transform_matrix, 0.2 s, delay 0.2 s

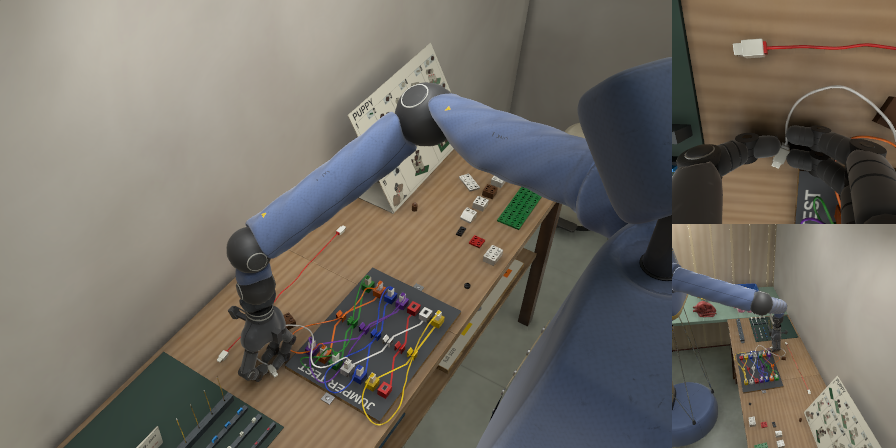R 744 3 2, -5 1 -100, 11 -99 -2, 6, tips 0 -16 158, 15 12 158, -15 14 160. Base. Camera -80 654 1445, 49 -52 -69, -73 -68 -1
matrix: 0.993 0.108 -0.046 0.744 0.109 -0.994 0.011 0.003 -0.044 -0.016 -0.999 0.002; gripper: 0.006; thumb: 0.000 -0.016 0.158; index: 0.015 0.012 0.158; middle: -0.015 0.014 0.160
base: 0.000 0.000 0.000

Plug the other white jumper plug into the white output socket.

matrix: 0.993 0.106 -0.046 0.743 0.107 -0.994 0.011 0.004 -0.044 -0.016 -0.999 0.032; gripper: 0.000; thumb: 0.000 -0.010 0.155; index: 0.015 0.011 0.158; middle: -0.015 0.007 0.158
